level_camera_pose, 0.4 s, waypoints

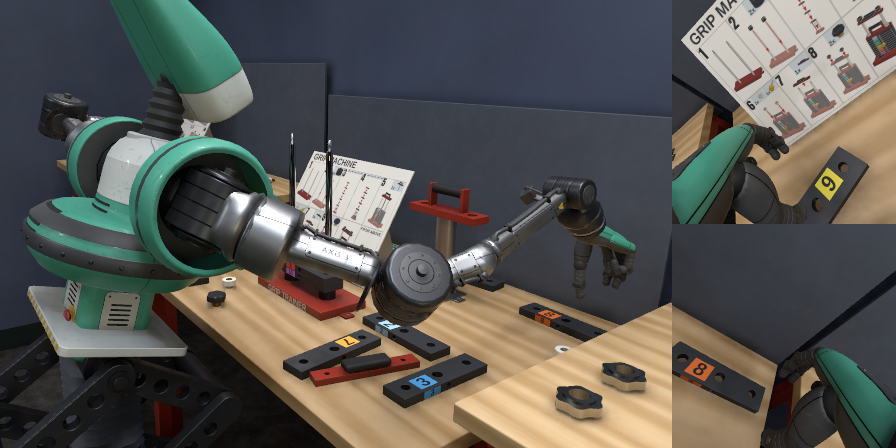R 478 360 966, 8 100 4, 87 -9 48, 67, tips 15 6 124, 24 87 125, 6 89 125, -10 40 66, -21 39 60. L -240 391 1501, 0 100 0, -81 0 -59, 64, tips 15 -7 124, 24 -86 125, 6 -87 125, -10 -40 66, -21 -39 59. Base. Camera 483, 0 25 97, 100 -2 0
R619590492508600504587491548067t500500500i500500500m500500500r500500500l500500500 L440598625500600500419500441064t500500500i500500500m500500500r500500500l500500500 B500500500

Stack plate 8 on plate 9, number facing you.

R615605509499600498584502554067m500499500l500499500 Lt500501500
